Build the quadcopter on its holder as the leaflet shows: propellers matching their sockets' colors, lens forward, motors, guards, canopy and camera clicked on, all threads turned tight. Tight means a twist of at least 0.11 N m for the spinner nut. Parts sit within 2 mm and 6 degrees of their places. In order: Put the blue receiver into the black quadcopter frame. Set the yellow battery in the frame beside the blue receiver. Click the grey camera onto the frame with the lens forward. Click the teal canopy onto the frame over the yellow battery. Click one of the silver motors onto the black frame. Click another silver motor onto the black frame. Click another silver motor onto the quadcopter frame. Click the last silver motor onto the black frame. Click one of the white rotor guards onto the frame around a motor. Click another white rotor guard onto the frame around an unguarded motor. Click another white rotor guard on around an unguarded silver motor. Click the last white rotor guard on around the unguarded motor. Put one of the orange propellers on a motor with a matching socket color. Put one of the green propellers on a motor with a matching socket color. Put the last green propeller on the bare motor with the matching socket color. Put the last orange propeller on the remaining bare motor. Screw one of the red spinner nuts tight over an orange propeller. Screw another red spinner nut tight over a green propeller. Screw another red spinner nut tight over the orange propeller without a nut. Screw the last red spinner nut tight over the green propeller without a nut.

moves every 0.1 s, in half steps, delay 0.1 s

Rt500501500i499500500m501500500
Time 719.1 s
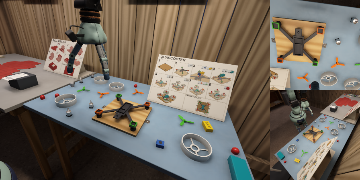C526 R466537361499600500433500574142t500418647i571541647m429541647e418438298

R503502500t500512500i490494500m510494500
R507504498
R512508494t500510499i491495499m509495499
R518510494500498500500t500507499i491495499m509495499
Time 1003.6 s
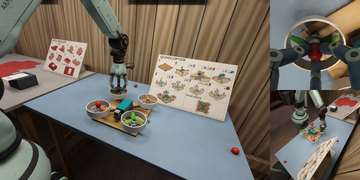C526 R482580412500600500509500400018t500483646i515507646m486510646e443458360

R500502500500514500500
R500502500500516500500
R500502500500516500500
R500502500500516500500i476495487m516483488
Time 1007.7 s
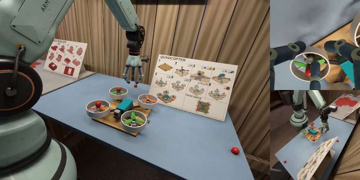C526 R502570421500600499506499400035t500475646i522512646m478513646e461457362

R511522567500432500500
R510522571501428498500
R508522570501428498500
R508524570500428500500
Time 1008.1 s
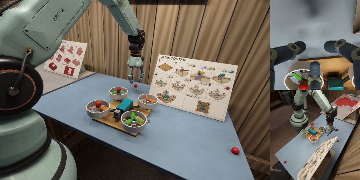C526 R504575436500600499555499416035t500475646i522512646m478513646e464466371

R509524569502428501500
R509526569503428500500
R509526569501428498500
R509526566501428498500
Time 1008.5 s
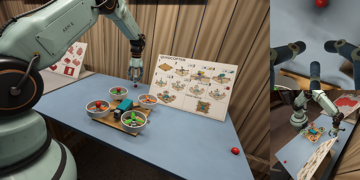C526 R506581451500600499590500457035t500475646i522512646m478513646e467479381

R509530563500430500500
R508530555500440500500
R505528545503450500500
R504524531503460500500
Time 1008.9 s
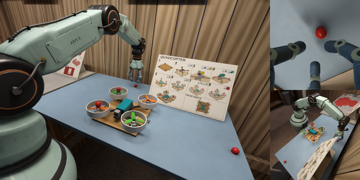C526 R508587464500600499600500505035t500475646i522512646m478513646e469495390

R504520518500470500500
R503514510500482500500
R500508503
R500502500501498498500
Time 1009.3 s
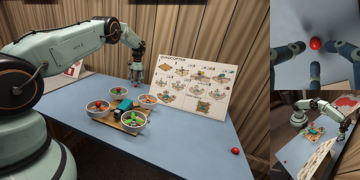C526 R509591468500600500597500524035t500475646i522512646m478513646e470504393

hold
hold
R502514501
R502526501
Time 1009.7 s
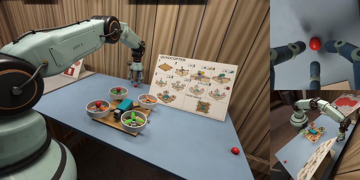C526 R509591468501600500597499525035t500475646i522512646m478513646e470504393

R502530501
R500528500
R500520500
R500510500
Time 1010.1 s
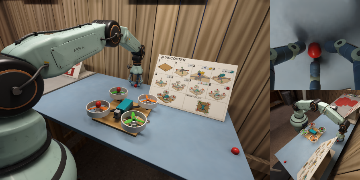C526 R509597468501600500597500525035t500475646i522512646m478513646e471507394

hold
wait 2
Rt500504500i496498500m503498500
hold
Rt500504500
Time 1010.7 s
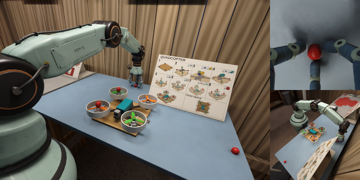C526 R509598468501600500597499525033t500476646i522512646m479513646e471508394

Rt500504500i496498500m503498500
Rt500504500i496498500m503498500
Rt500504500i496498500
Rt500504500i496498500m503498500
